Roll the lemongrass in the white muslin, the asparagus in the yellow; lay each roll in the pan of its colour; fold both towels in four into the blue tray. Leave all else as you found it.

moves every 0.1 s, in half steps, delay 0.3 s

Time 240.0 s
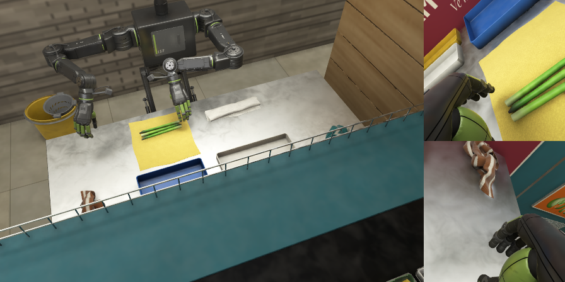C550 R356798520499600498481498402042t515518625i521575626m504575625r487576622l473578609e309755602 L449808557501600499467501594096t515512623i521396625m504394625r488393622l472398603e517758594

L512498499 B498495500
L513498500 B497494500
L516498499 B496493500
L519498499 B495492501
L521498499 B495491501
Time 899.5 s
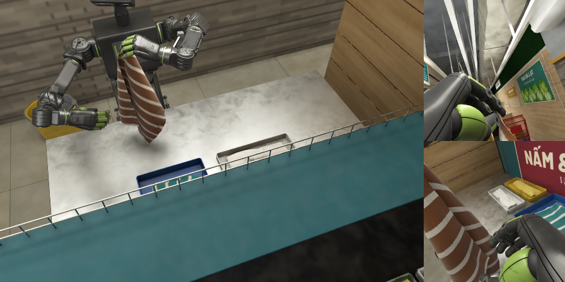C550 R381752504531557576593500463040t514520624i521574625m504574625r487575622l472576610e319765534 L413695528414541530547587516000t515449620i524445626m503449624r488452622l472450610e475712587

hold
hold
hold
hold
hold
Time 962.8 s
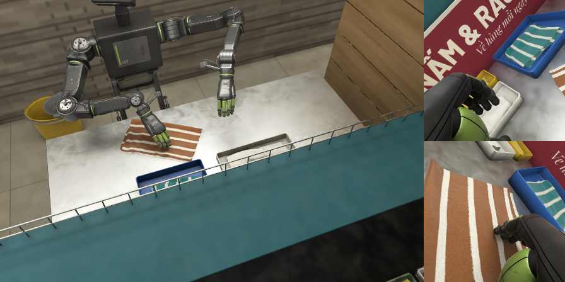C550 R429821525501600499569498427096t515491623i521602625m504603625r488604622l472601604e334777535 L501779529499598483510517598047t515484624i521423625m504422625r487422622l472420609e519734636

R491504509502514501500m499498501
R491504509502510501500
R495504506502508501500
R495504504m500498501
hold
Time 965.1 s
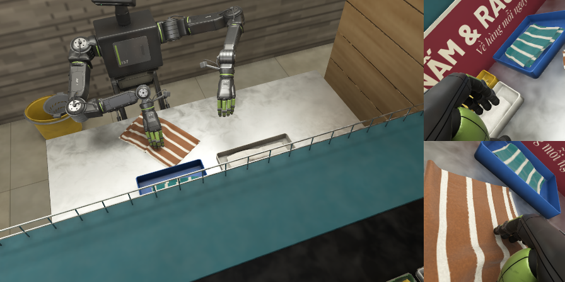C550 R426820528500600498530498405094t516494624i521602625m504604625r488605622l472603603e343780535 L501779529499598483510517598047t515484624i521423625m504422625r487422622l472420609e519734636

R496502498502518501500t499497500i500505498m499500500r500501500l500501500
R496502498503518499500t499496499i500506498
R496502498503518499500i500507498
R497504496502518501500i500506498
R497502496502518501500t500499500i500502499m500500501
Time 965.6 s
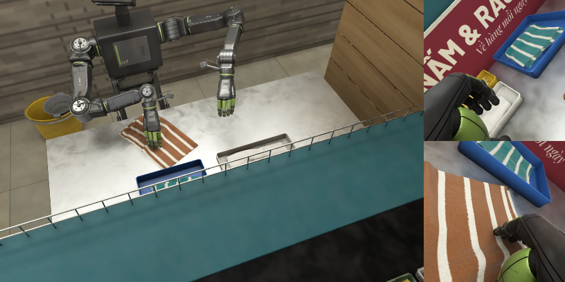C550 R426820528500600498514498401096t515491624i521601626m504604625r488605622l472603603e348781536 L501779529499598483510517598047t515484624i521423625m504422625r487422622l472420609e519734636

R497502496502518501500i500499500
R497502496503518499500m500500501
R497504496503518499500
R496504498502518501500m499500500r500501500l500502499
R496504498502518501500
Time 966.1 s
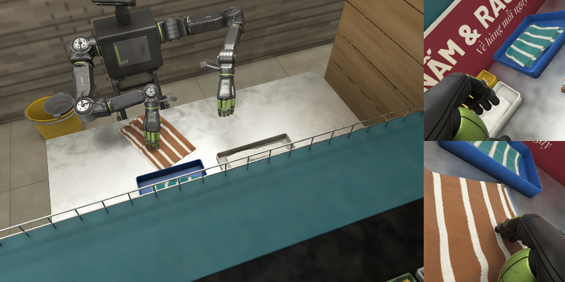C550 R426820527499600498496498400096t515488623i521606624m504606625r488606622l472602603e352781537 L501779529499598483510517598047t515484624i521423625m504422625r487422622l472420609e519734636

R497502496503518499500
R497502496503518499500
R496504498503516499500m500499501
R496502498503512499500
R496502500502510501500
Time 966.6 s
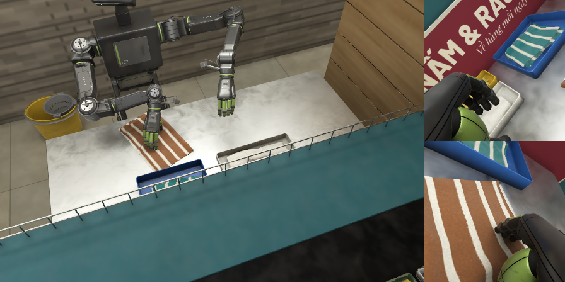C550 R426821526499600499482498402096t515488623i521606624m504607625r488607622l472604602e356782538 L501779529499598483510517598047t515484624i521423625m504422625r487422622l472420609e519734636

hold
R497504501
hold
hold
hold
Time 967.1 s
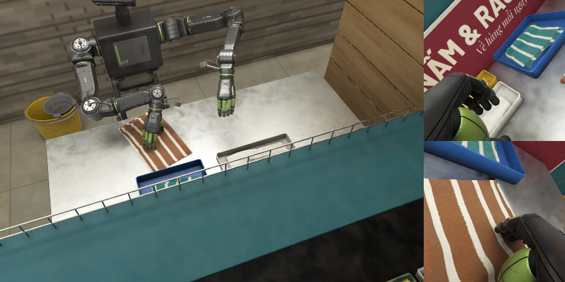C550 R426821525499600499472498404096t515488623i521606624m504607625r488607622l472604602e358782539 L501779529499598483510517598047t515484624i521423625m504422625r487422622l472420609e519734636

Rm499498501
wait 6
Rm500498500
hold
hold
hold
Rt501500500
hold
hold
Rm499497501
hold
hold
Rt501501500
hold
hold
hold
Rm500497501
Rt499500500
hold
hold
hold
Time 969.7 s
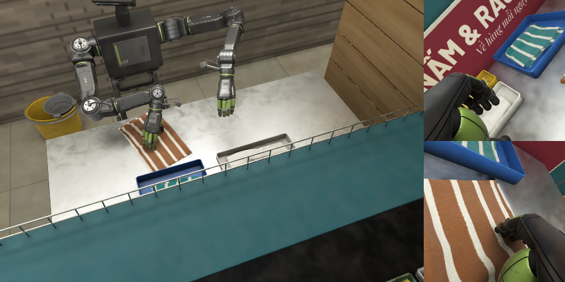C550 R426821525498600498472498404096t515488623i521606624m504606625r488607622l472604602e358782539 L501779529499598483510517598047t515484624i521423625m504422625r487422622l472420609e519734636

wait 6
R497502501503504499500
R497502501503508499500
R498502499501512498500
R498504499501514498500
R499502497503516499500
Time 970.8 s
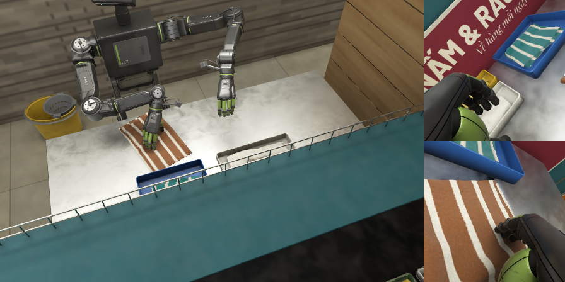C550 R426821525498600499470498405096t515488623i521606624m504606625r488607622l472604602e358782539 L501779529499598483510517598047t515484624i521423625m504422625r487422622l472420609e519734636

R497502496503516499500m499498501
R497502496501518498500
R496504498501518498500m499499501
R496502498503518499500
R496502498503516499500m499500500
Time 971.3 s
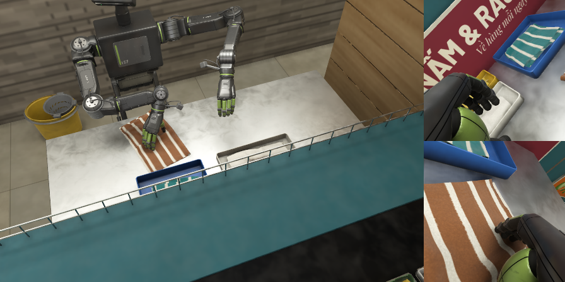C550 R426820524499600498458498409096t514488623i521606624m504605626r488607622l472604602e361778538 L501779529499598483510517598047t515484624i521423625m504422625r487422622l472420609e519734636

R497502496503516499500
R499502497501514498500t501500500
R498502499501512498500
R497502501501508498500
Rt501499500
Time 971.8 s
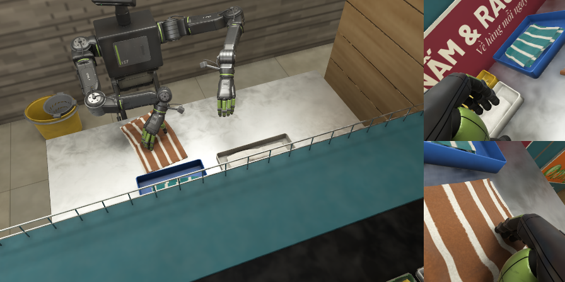C550 R426820523498600498445498417096t514488623i521606624m504606625r488607622l472604602e365773538 L501779529499598483510517598047t515484624i521423625m504422625r487422622l472420609e519734636

R497502501503502499500
Rm500500501
hold
Re501490498
hold
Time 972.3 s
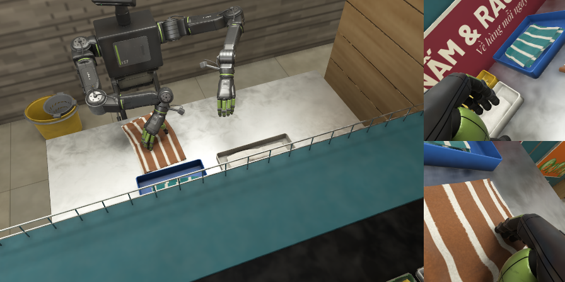C550 R426820522498600499441498419096t515487623i521606624m504606625r488607622l472604602e366771538 L501779529499598483510517598047t515484624i521423625m504422625r487422622l472420609e519734636

hold
hold
Rm500500499
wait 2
Rt500501500
hold
Rm501499501
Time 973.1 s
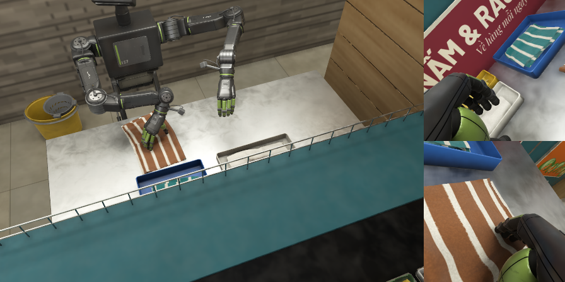C550 R426821522498600499441498420096t515487623i521606624m504606625r488607622l472604602e366769537 L501779529498598483510517598047t515484624i521423625m504422625r487422622l472420609e519734636

hold
hold
hold
hold
hold
Rm500499501
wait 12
R497490501501498498500m499500500e496482495 L495498502
R494476499501494498500t500501501m499499500r500499500e491464491 L492500503
R489462499499488497500m500499500e484450487 L486502506503498499500
R483454498499482497500t500503501i500497501m500497499r500497500l500498501e478444486 L477504509504498500500t500501500i500499500r500499500l500499500
R477458497500476500500m501498500e469442486 L472508510504498500500
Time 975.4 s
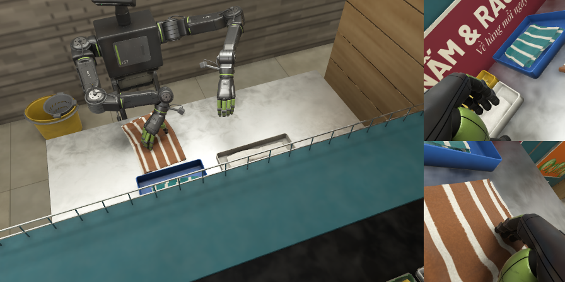C550 R426819522498600499442498419096t515488623i521606624m504606626r488607622l472604602e366768537 L501779529498598483509517598047t515484624i521423625m504422625r487422622l472420609e519734636

R472466492500470500500t500504501i500495501m500496500r500496500l500498501e457442487 L469508511505496498500i500499500m500499500r500498500
R470472493500466500500i500497501l500498501e447444488 L468510513505496498500r500499500
R468472492500466500500t500504501i500496501m500495500r500496500l500499501e444448491 L467506512504496500500t500501500i500499500r500499500l500499500
R468474492500466500500t500509502i500495501m500499500l500497502e446462495 L468510513504496500500
R468472492498466499500t500504500i500496500m500496500r500497500l499500500e441472496 L469508511504498500500t500501500i500499500m500499500r500499500
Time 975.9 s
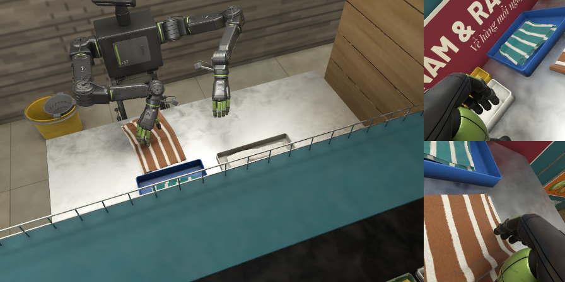C550 R421809521500600498460498408095t515492624i521601625m504602625r488602622l472602604e358754533 L495781532499599487507513599048t515485624i521422625m504421625r487421622l472419609e518733635

R468474492498466499500t500502499i500497499m500496500r500496500l500497501 L468510510504498500500
R468476492500468500500t500499500i500501500m500499500r500495500l500495502 L468508510504496500500t500501500i500499500r500499500l500499500
R468476492500466500500t500514501i500493501m500495500 L467510512504496500500
R468480492499466497500t500503500i500496500r500496500l499498501 L465510511503496499500
R468484492499466497500t500499499i500498499m500495500r500497500 L464510508503496499500
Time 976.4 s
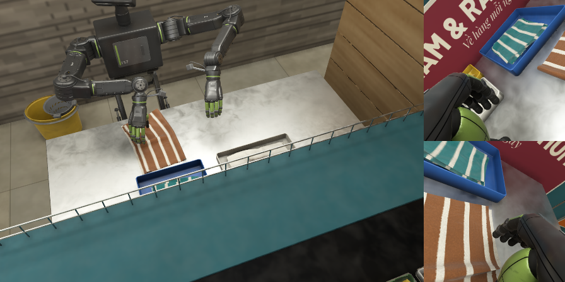C550 R412802518500600497494497400083t515498625i521596625m504596625r488596622l473594607e339743532 L486785535500600491504509600051t514486624i521421625m504420625r487420622l472418610e517731633

R467486494500468500500t499497499i500499499m500495500r500496500l500499500 L464510508503496499500
R465490493500468500500t500501499i500497500r500497500 L462512507503496499500
R465492493500466500500i500495500m500495500r500496500l500497501 L461512506502496501500
R463492492500466500500t500503500i500496500m500497500r500496500 L459514506502496501500
R465492493501466498500t500505500i500495500m500496500r500496500l500496500 L461512506501496498500
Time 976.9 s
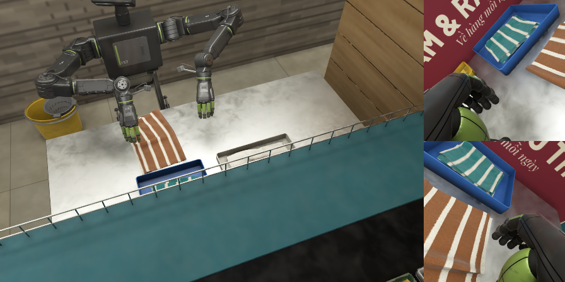C550 R405799516501600497522497403073t515502625i521591625m504589625r488590622l473591609e324741534 L478788537500600494500506600051t514486624i521420625m504420625r487420622l472417610e516729631

R465492493499466497500t500505500r500496500l500497500 L461512506501496498500
R465492493498466499500t500504500i500496500m500496500r500496500l500497500 L459512506502496501500
R470492493500470500500t500504500 L463512506502496501500
R474494493500474500500t500508500i500496500r500497500l500497500 L468510506502496501500
R478494495500478500500t500504500i500498500m500498500 L474510507e489490478
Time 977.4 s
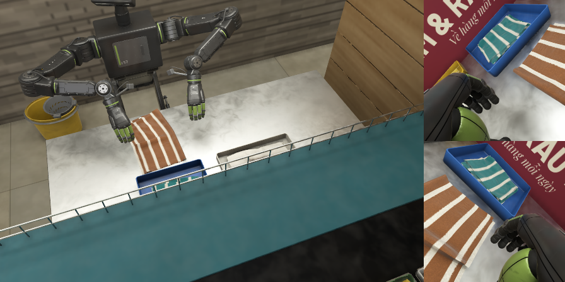C550 R396797514503600497552496415061t515508624i521584625m504584625r488584622l473586609e306743539 L467792538501600495496505600051t514486624i521420625m504420625r487420622l472417610e514728624

R483496498500482500500t500509499i500494499m500496499 L479506505500498500500
R491496500t500499500i501500500m500499500
R496498503i500502500
hold
hold
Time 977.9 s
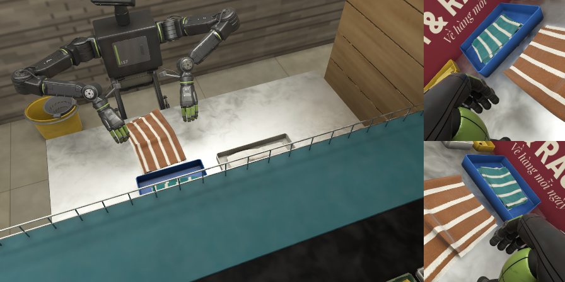C550 R390796512503600498569496427046t515517624i521577625m504579625r488581622l473583609e296744544 L460795539500600496494504600051t514486624i521420625m504420625r487420622l472417610e511726618

L499498502
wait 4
R501500503
hold
hold
hold
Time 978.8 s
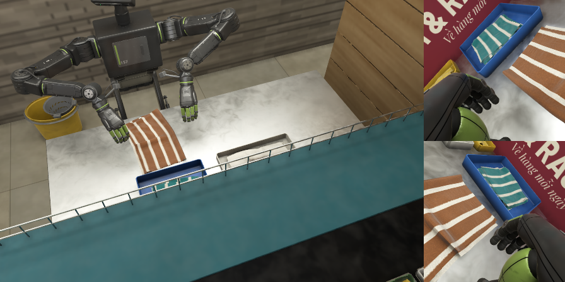C550 R390796512503600498569496427052t515514624i521580625m504580625r488581622l473583609e296744545 L460795539500600496494504600051t514486624i521420625m504420625r487420622l472417610e511726618

R505502503500498500500i500499500 L491504500
R511506506t500502500m500499500 L483512498500498500500t501501500i500499500m500499500
R517512507500498500500t500501500 L474518493
R521516507500498500500r500499500l500499500 L468522492500496500500
R526520507499496502500i500499500 L462528491
R528522510499496502500t500501500i501500500r500498500l500498500 L457530491500496500500r500499500
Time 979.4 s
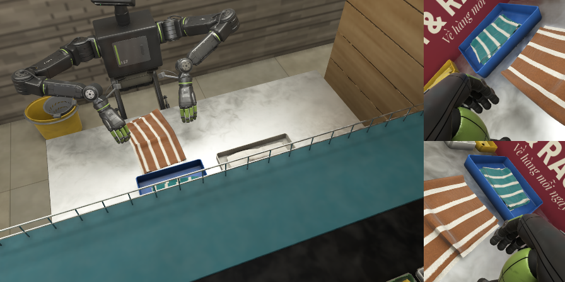C550 R391797513503600498569496428051t515514624i521580625m504580625r488581622l473583609e297745544 L458796539500600497493503600052t515486624i521420625m504420625r487420622l472417610e510726616

R530524511500496500500t500505500i500498500m500498500e531500484 L456530489500496500500
R531528509500496500500t499500500i500500501m500499500e533504484 L458532489500496500500
R529534509500496500500t500505500i500497500m500498500 L463536492
R528540510500496500500t500499500i500499500m500499500 L469540495500498500500
R522542509m500500499 L477538497
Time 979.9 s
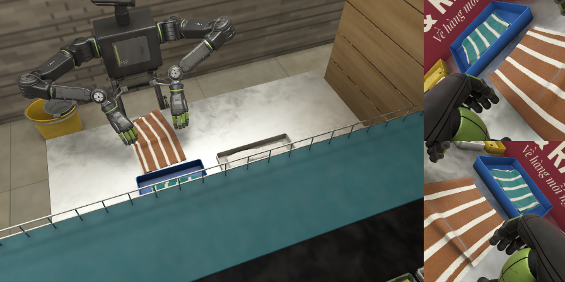C550 R399804515502600498572497430047t515517624i521579625m504578625r488579622l473581609e305746539 L447805535500600497489503599053t515487624i521419625m504419625r487419622l472417610e503730601

R519538507m500501500 L482534500500498500500
R514532507 L487526500
R511522506 L491520500
R504512505 L496510500
hold
